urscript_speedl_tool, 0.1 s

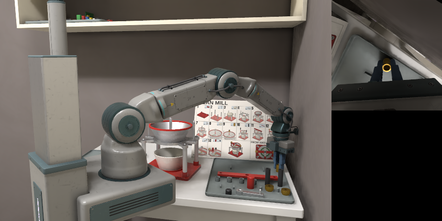R 475 469 1286, 0 100 0, 45 0 -90, 18. Base. Camera 495, 0 17 98, 100 0 0

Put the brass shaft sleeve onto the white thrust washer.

speedl(in_tool([-0.051, -0.039, -0.120, 0.00, 0.00, 0.00]), a=5)
rq_move(254)
set_base([0.000, 0.000, 0.00])
